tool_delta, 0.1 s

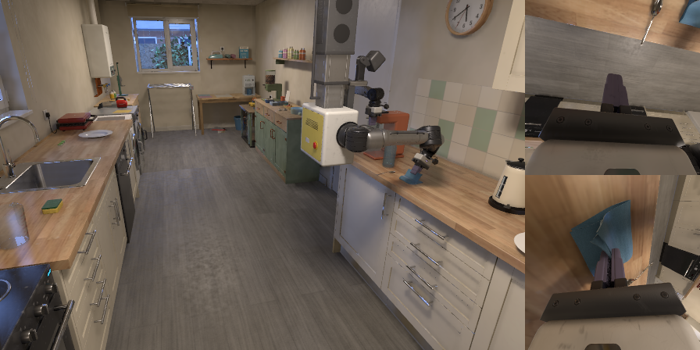R 878 675 1784, -51 83 -21, -80 -55 -23, 3. L 666 432 1988, 0 100 0, 27 0 -96, 0. Base. Camera 723, 0 36 93, 100 0 0

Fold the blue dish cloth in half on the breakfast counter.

R500479511487501499502 L500500500500500500501 B500500500
